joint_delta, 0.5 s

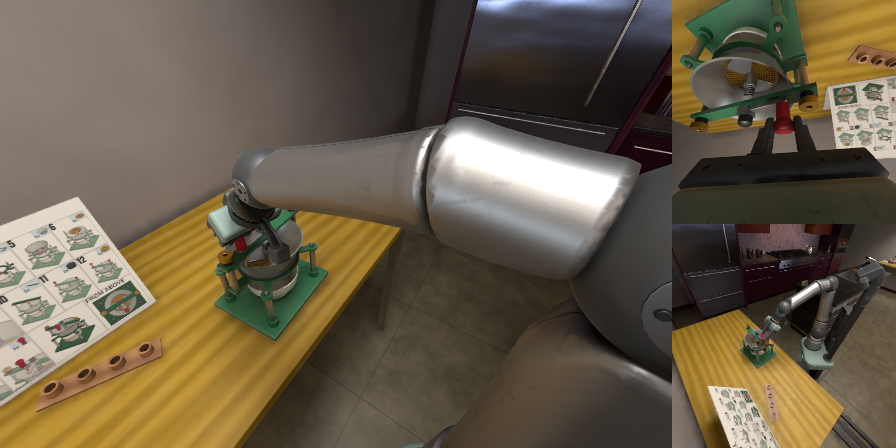R joints 103 11 133 118 -13 33 5, 471 198 236, 53 30 -79, -51 86 -1, 27. Torso joints 434. Base. Camera 15 127 597, 75 -21 -62, -26 -96 0

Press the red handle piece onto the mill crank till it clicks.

R344602332495570558211474 B500500500
